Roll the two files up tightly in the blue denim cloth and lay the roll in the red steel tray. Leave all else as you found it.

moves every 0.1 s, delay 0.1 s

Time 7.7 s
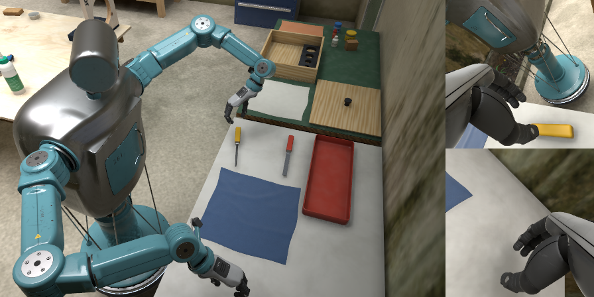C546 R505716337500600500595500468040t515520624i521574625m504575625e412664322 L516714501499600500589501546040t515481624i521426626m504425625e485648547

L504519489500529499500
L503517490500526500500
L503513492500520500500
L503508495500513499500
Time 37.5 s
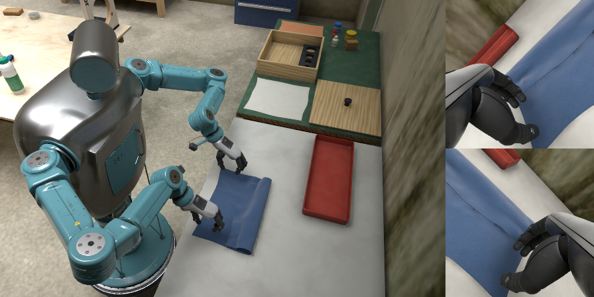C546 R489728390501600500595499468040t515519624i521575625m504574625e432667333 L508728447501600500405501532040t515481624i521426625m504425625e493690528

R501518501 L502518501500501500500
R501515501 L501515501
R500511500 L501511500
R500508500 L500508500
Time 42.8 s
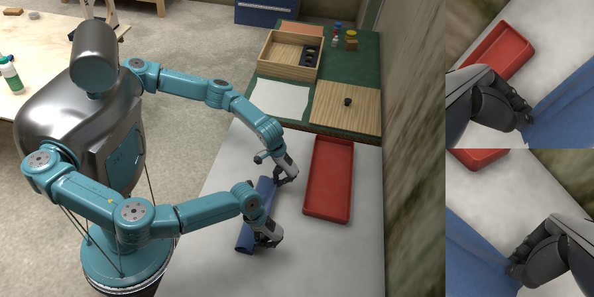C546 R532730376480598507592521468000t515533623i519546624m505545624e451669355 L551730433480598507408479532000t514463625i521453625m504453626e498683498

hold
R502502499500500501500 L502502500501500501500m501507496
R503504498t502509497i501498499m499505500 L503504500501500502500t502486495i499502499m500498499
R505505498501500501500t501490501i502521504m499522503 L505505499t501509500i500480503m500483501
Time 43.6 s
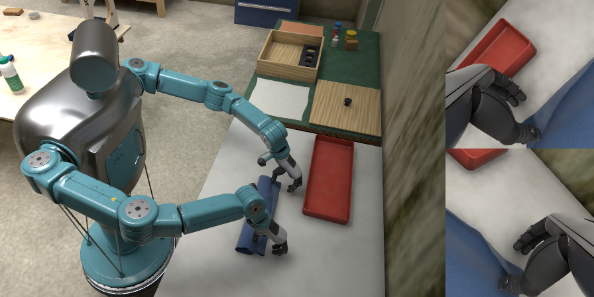C546 R535732375480598507592522468055t515511624i521580626m504581625e452671358 L554732432479598507408478532056t515489625i521419627m504417627e497682495

R506497498498500496500m500505500 L506496497499500496500i500496499
R505493497498500494500 L505494498498500494500
R503490499498500493500 L503490499498500493500
R497486502498500494500 L496486501498500494500
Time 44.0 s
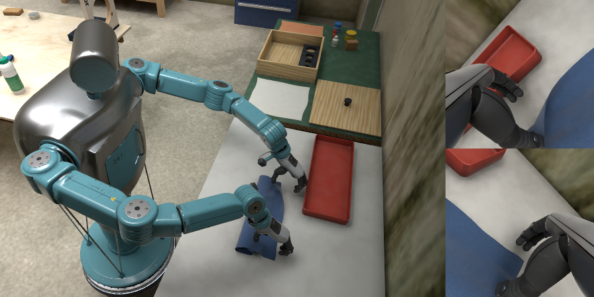C546 R537729374488599504594513467066t515506624i521587625m504588625e451669356 L557729431488599505406487532066t515494625i521413625m504412625e498682496

R490484505498500495500 L489484503498500495500
R481487509498500495500 L480488504498500495500e502499525
R475493513499500495500 L473493504498500495500
R473496515499500496500 L469497505499500496500
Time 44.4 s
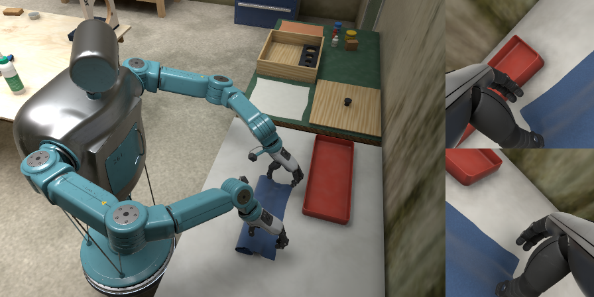C546 R532724377495600502594506467066t515506624i521587625m504588625e448666350 L551724432495600502406494533066t515494625i521413625m504412625e498682503

R473499515499500497500 L469499505499500497500
R477500513499500498500 L474500504499500498500
R483500509499500499500 L481500502499500499500
R492500505500500499500 L490501501
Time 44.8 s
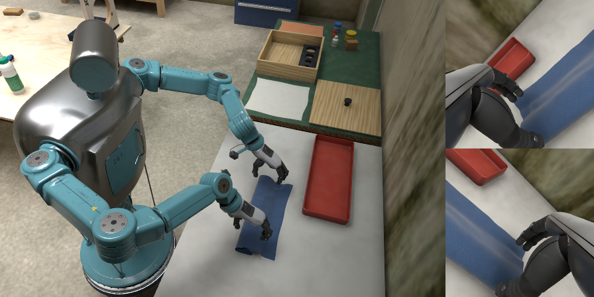C546 R522724382500600500594500467066t515506624i521587625m504588625e443664344 L540724434500600500405500533066t515494625i521413625m504412625e498684512

hold
R500501500 L500500500
hold
hold
hold
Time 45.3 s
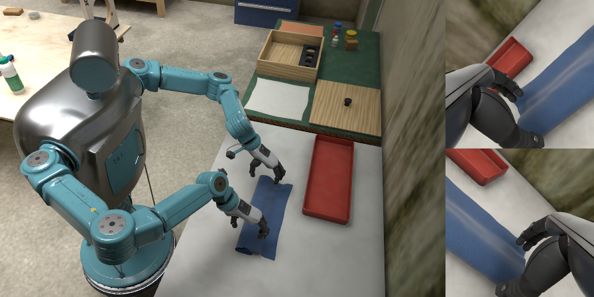C546 R521724383500600500594500467066t515506624i521587625m504588625e442664343 L538724434500600500405500533066t515494625i521413625m504412625e497685513

R504506508 L504505507
R508512514 L508512514
R507517513 L508518513
R504519506 L504520507
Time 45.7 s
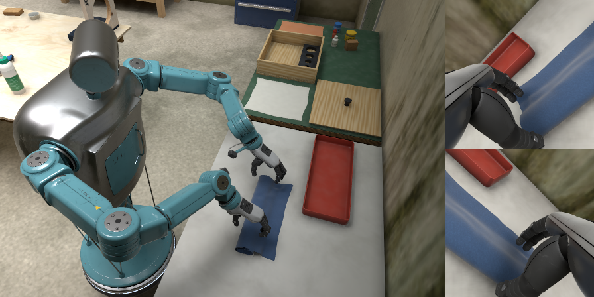C546 R523728387500600500594500467066t515506624i521587625m504588625e445667347 L541728438499600500405500532066t515494625i521413625m504412625e497687516

R501520501500499500500 L500519502e498506502
R500517501 L500517501e499504501
R500510501 L500511501
L500504500
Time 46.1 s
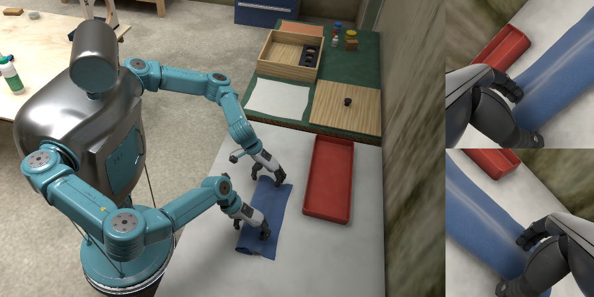C546 R523735388500600500595500468066t515506624i521587625m504588625e446670348 L541735439499600500405499533066t515494625i521413625m504412625e496689517

hold
R500500500
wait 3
R500501500t500507500i500495500m500494500 L500501500t500495500i500506500m500506500
Rt500513500i500489500m500489500 Lt500489500i500511500m500511500
R500501500t500513500i500488500m500488500 Lt500489500i500512500m500512500
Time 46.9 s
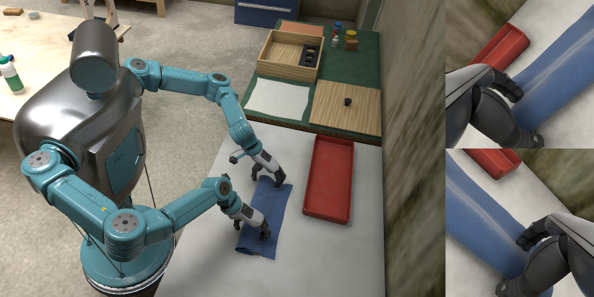C546 R523735388500600500595500468063t515508624i521586625m504586625e446671348 L541735438500600500405500533064t515493625i521414625m504414625e496689517

Rt500511500i500488500m500488500 Lt500490500i500512500m500512500
Rt500509500i500488500m500488500 Lt500490500i500512500m500512500
Rt500509500i500487500m500488500 Lt500490500i500512500m500512500
Rt500500499i500496499m500496499 Lt500489500i500506500m500510500
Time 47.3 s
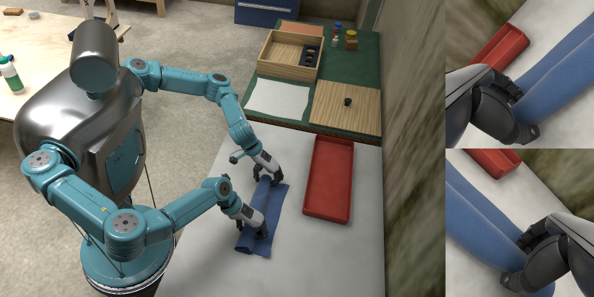C546 R523735388500600500595500468038t516519625i521573626m504572626e446671348 L541735438499600500405500533032t515479625i521431626m504432625e496689517

Rt500509498i500493498m500496498 Lt500490500i500506500m500505500
Rt500515498i500491498m500494498 Lt500494499i500506499m500503500
Rt500517498i500490498 Lt500498499i500504499
R500501500 L500501500t501493498i500507498m500503499
